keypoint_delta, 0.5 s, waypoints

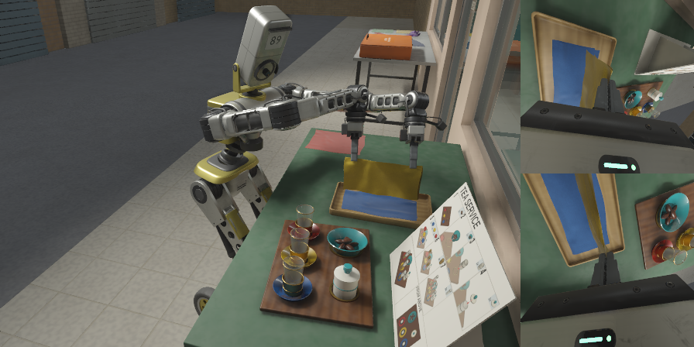R 318 574 1249, 0 96 -29, -29 -27 -92, 2. L 497 575 1193, -6 88 -47, -26 -47 -84, 2. Base. Camera 755, 0 45 89, 100 0 0

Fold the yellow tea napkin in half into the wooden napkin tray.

R500500500499499496501501504 L500500500501502504499498496
